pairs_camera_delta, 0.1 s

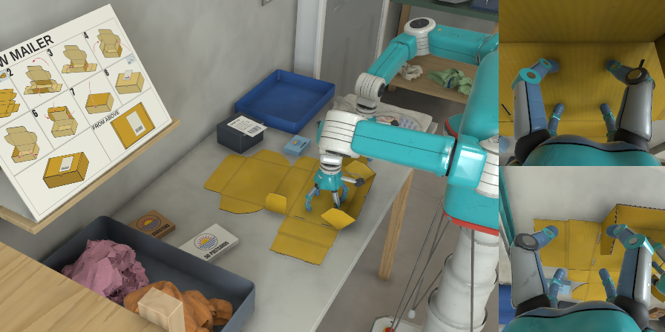R 337 -52 1717, -3 82 57, -88 24 -40, 90, tips 0 -51 123, 53 0 123, 0 51 123, -52 0 123. L 225 110 1636, -1 81 59, 36 55 -75, 92, tips 0 52 123, 50 0 123, 0 -54 123, -54 0 123. Base. Camera 1868, 1 -81 -59

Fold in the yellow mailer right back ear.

R: position x=-26 y=-12 z=+11 rotation rx=-3.9 ry=-11.3 rz=-3.3 grip=+1 thumb thumb_x=+0 thumb_y=+0 thumb_z=+0 index index_x=+0 index_y=+0 index_z=+0 middle middle_x=+0 middle_y=+0 middle_z=+0 ring ring_x=+0 ring_y=+0 ring_z=+0 | L: position x=+3 y=+12 z=+7 rotation rx=-0.8 ry=+0.2 rz=-0.1 grip=-2 thumb thumb_x=+0 thumb_y=+0 thumb_z=+0 index index_x=+6 index_y=+0 index_z=+2 middle middle_x=+0 middle_y=+3 middle_z=+1 ring ring_x=+12 ring_y=+0 ring_z=+1 | base forward=+0 left=+0 turn_left=+0.0
